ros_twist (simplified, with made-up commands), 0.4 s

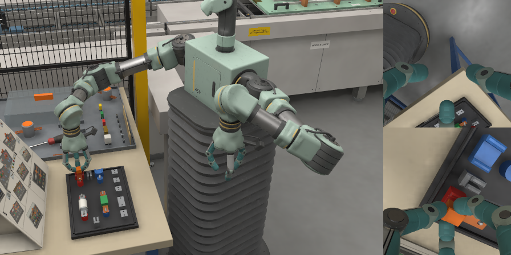R 554 -167 921, -2 3 -100, 33 94 2, 11, tips 0 -9 145, 15 8 146, -14 7 146. L 300 371 1159, 0 0 -100, 50 87 0, 47, tips 0 32 146, 27 -16 146, -27 -16 147. Base. Camera 1025 1187 2027, -49 -67 -56, -82 57 3

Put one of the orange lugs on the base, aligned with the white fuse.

right_twist: {linear: {x: -0.001, y: 0.000, z: -0.019}, angular: {x: 0.00, y: 0.00, z: 0.00}}
right_gripper: {position: 0.000}
right_thumb: {thumb_x: 0.000, thumb_y: -0.003, thumb_z: 0.002}
right_index: {index_x: -0.003, index_y: 0.002, index_z: 0.000}
right_middle: {middle_x: 0.000, middle_y: 0.000, middle_z: 0.000}
left_twist: {linear: {x: 0.000, y: 0.000, z: 0.000}, angular: {x: 0.00, y: 0.00, z: 0.00}}
left_gripper: {position: 0.047}
left_thumb: {thumb_x: 0.000, thumb_y: 0.000, thumb_z: 0.000}
left_index: {index_x: 0.000, index_y: 0.000, index_z: 0.000}
left_middle: {middle_x: 0.000, middle_y: 0.000, middle_z: 0.000}
cmd_vel: {linear: {x: 0.000, y: 0.000}, angular: {z: 0.000}}
